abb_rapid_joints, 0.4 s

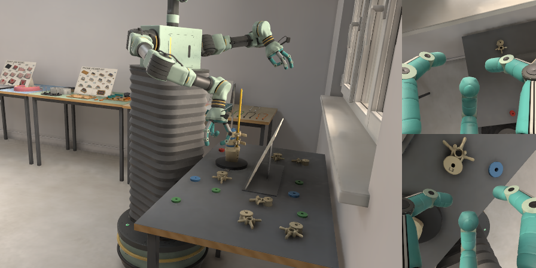R joints 76 21 -103 98 96 -105 -106, 497 -121 134, 17 -24 -96, -76 -65 3, 51, tips 0 -34 137, 40 23 147, 18 -11 95. L joints 121 75 -104 133 108 -114 -129, 447 410 437, 52 28 -81, 69 -70 20, 50, tips 0 34 139, 39 -23 147, 18 11 95. Torso joints 448. Base. Camera 1461 -1084 523, -71 66 -25, 67 74 5
T_ROB_R: MoveAbsJ [76.2,21.2,-102.7,97.7,95.5,-105.2,-105.6], vmax, fine, tool0;
T_ROB_R: g_MoveTo 51.4;
T_ROB_R: Set_thumb [0.0,-33.6,136.9];
T_ROB_R: Set_index [40.4,23.3,147.1];
T_ROB_R: Set_middle [17.8,-10.8,95.2];
T_ROB_L: MoveAbsJ [120.5,74.8,-103.6,133.2,107.7,-113.9,-129.1], vmax, fine, tool0;
T_ROB_L: g_MoveTo 50.4;
T_ROB_L: Set_thumb [0.0,33.7,138.7];
T_ROB_L: Set_index [39.2,-22.7,146.9];
T_ROB_L: Set_middle [17.6,10.6,95.4];
Set_torso [448.3];
Set_base [0.0,0.0,0.0];

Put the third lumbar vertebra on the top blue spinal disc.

T_ROB_R: MoveAbsJ [69.7,12.3,-98.3,64.9,95.7,-98.0,-114.2], vmax, fine, tool0;
T_ROB_R: g_MoveTo 51.9;
T_ROB_R: Set_thumb [0.0,-33.5,136.8];
T_ROB_R: Set_index [39.7,22.9,147.1];
T_ROB_R: Set_middle [17.9,-10.9,95.1];
T_ROB_L: MoveAbsJ [120.7,74.8,-103.6,133.4,107.9,-114.1,-128.9], vmax, fine, tool0;
T_ROB_L: g_MoveTo 50.1;
T_ROB_L: Set_thumb [0.0,33.6,138.7];
T_ROB_L: Set_index [39.9,-22.8,146.6];
T_ROB_L: Set_middle [17.5,10.6,95.4];
Set_base [-0.1,0.1,0.0];
